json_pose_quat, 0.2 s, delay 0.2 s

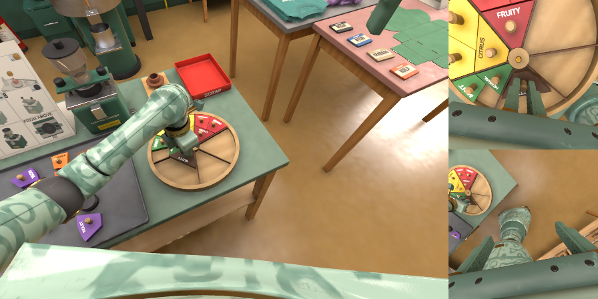R 362 -197 1285, 0 0 -100, 0 -100 0, 110. L 441 148 853, 1 0 -100, -71 -70 0, 13. Base. Camera 122 5 1397, 53 4 -85, 8 -100 0
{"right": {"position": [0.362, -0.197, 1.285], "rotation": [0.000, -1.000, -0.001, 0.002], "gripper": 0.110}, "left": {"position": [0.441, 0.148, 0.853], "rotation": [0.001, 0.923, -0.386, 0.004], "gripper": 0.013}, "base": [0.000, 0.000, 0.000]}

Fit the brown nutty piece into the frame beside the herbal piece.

{"left": {"position": [0.443, 0.147, 0.844], "gripper": 0.000}}
